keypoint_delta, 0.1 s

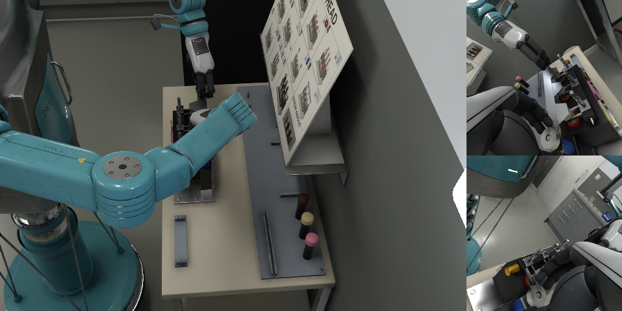R -51 893 765, 0 100 1, -48 -1 88, 35, tips 15 22 124, 24 72 125, 6 72 125. L -68 895 969, 0 100 1, -42 -1 91, 36, tips 15 -21 124, 24 -72 126, 7 -72 125. Base. Camera 1075, 1 77 64, 100 -2 0

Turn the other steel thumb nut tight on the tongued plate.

R500501500509500506491500494t500500500i500500500m500501500 L499500500488500495513500499t500500500i500500500m500500500 B500500500
